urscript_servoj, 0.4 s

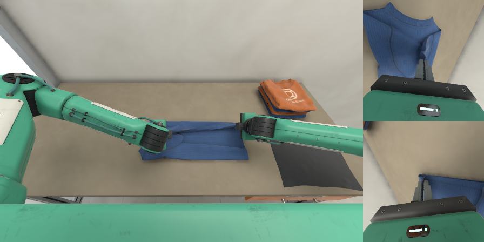R joints 67 63 -95 125 -153 63 -10, 546 -278 836, 61 1 -79, -79 1 -61, 4. L joints 84 29 -112 130 33 -88 21, 483 81 870, 61 1 -79, 79 0 61, 2. Torso joints 624. Base. Head 0 52. Camera 130 -1 1408, 61 0 -79, 0 -100 0
servoj([1.1654, 1.0957, -1.6642, 2.1838, -2.6690, 1.1059, -0.1702]) # right
rq_move(245) # right
servoj([1.4632, 0.5078, -1.9480, 2.2707, 0.5830, -1.5281, 0.3596]) # left
rq_move(250) # left
set_torso([0.624])
set_base([0.000, 0.000, 0.0000])
set_head([-0.0011, 0.9066])

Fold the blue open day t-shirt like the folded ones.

servoj([1.1397, 1.1011, -1.6681, 2.1926, -2.7288, 1.0982, -0.1393]) # right
rq_move(242) # right
servoj([1.4187, 0.4877, -1.9951, 2.2771, 0.4911, -1.5548, 0.4118]) # left
rq_move(255) # left
set_torso([0.623])
set_base([0.000, 0.000, -0.0001])
